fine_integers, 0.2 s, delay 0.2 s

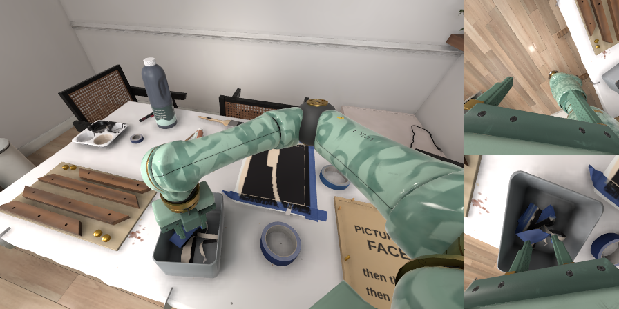R 404 -53 842, -1 0 -100, 0 -100 0, 40. L 386 432 1091, 0 0 -100, 0 -100 0, 110. Base. Head -29 44. Camera 185 -39 1271, 63 -35 -69, -48 -88 0
40417,-5277,84187,-31397,39,160,4049,38583,43242,109062,-31404,3,-8,11000,0,0,0,-4984,7639

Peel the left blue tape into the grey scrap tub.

40493,-5225,99718,-31387,40,143,4049,38571,43243,109066,-31404,4,-9,11000,-7,12,-1,-4986,7639
